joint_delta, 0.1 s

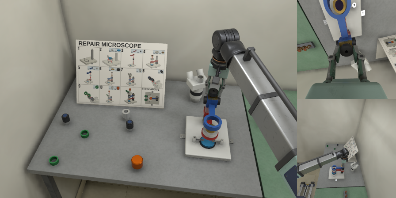R joints 68 100 146 146 0 -100 -149, 325 -686 205, 0 0 -100, 99 -16 0, 36. Torso joints 587. Base. Camera 486 142 891, 9 -73 -67, -99 -12 1

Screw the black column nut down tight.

R500500500500500502852496 B500500500
